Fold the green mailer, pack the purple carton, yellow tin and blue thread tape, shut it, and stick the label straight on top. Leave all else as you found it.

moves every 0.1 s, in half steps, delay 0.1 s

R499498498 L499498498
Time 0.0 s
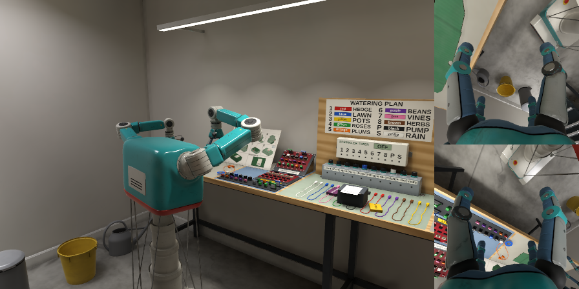C511 R500585674500600500438500579126t500427623i572500623m500572623r428500623e543548616 L422611770499600500562501421126t500573623i573500623m500427623r427500623e354564745

R499494498 L499494498
R499486498e500498503 L499486498e500490500
R499474498e500492506 L500474500e500476500
R499466498e500484506 L499464498e499464498
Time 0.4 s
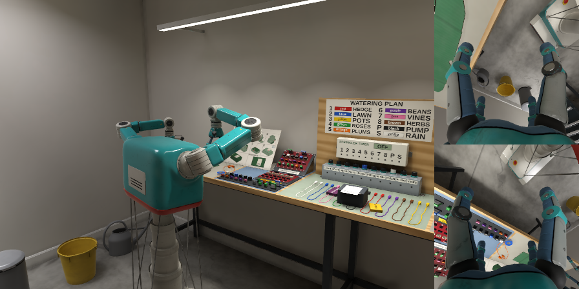C511 R500583674500600500438500579126t500427623i572500623m500572623r428500623e542547616 L422609769499600500562501421126t500573623i573500623m500427623r427500623e354563744

R499456498e498476504 L499456498e499460498
R497448500e495468504 L499448498e500456500
R497450500e497466503 L500450500e500456500
R499454498e498466501 L499454498e500460500
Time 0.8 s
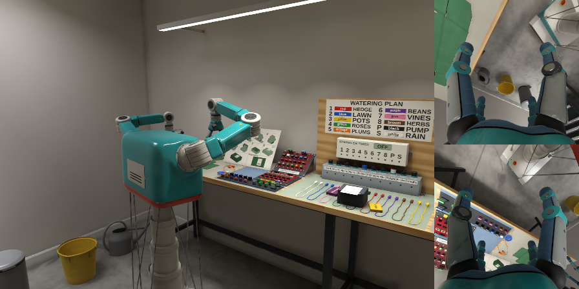C511 R500573674500600500438500579126t500427623i572500623m500572623r428500623e542542617 L422599769499600500562501421126t500573623i573500623m500427623r427500623e354554744

R499456498e498466501 L499456498e500462500
R500456500e498466501 L499456498e500462500
R500462500e498468501 L499462498e500464500
R499462498e498468501 L500462500e500466500
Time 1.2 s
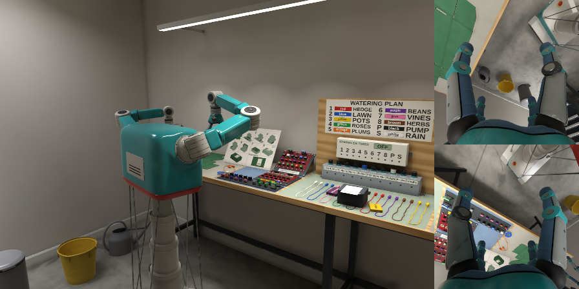C511 R500564674499600500438500579126t500427623i572500623m500572623r428500623e541534617 L422590769499600500562501421126t500573623i573500623m500427623r427500623e355546744

R499462498e498470501 L500462500e500468500
R499462498e498470501 L499462498e498468501
R499460498e498468501 L499460498e498466501
R499460498e498466501 L499460498e500464500
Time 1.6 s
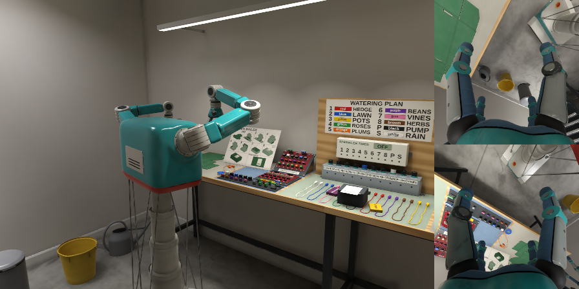C511 R500556674500600500438500579126t500427623i572500623m500572623r428500623e541527618 L422582769499600500562500421126t500573623i573500623m500427623r427500623e355538744

R499464498e498470501 L499462498e500466500
R499464498e500472503 L499464498e500468500
R500462500e500470503 L498462501e500464500
R499460498e500466503 L500460500e500462500
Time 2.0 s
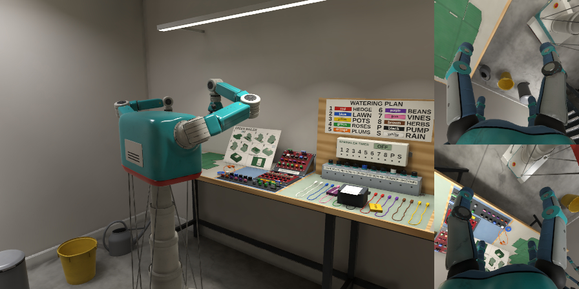C511 R500548674499600500438500579126t500427623i572500623m500572623r428500623e541520618 L422574769499600500562501421126t500573623i573500623m500427623r427500623e355530745

R499456498e500464503 L499456498e500458500
R499456498e500464503 L499456498e499456498
R499458498e500466503 L499458498e499456498
R499464498e500470503 L499464498e499460498
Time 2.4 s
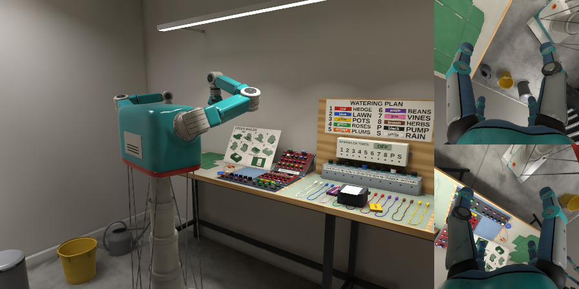C511 R500539674499600500438500579126t500427623i572500623m500572623r428500623e541512618 L422565770499600500562501421126t500573623i573500623m500427623r427500623e355521745

R497472500e501478504 L499472498e499464498
R497484500e501490504 L499484498e500478500
Re500500503
hold
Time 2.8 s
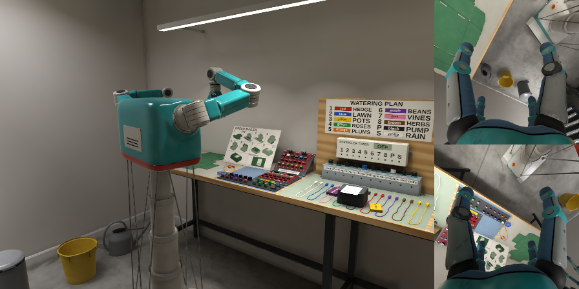C511 R500535674499600500438500579126t500427623i572500623m500572623r428500623e541507619 L422561769499600500562501421126t500573623i573500623m500427623r427500623e354513744

hold
R499494498
hold
R499496498500512500500e500486494
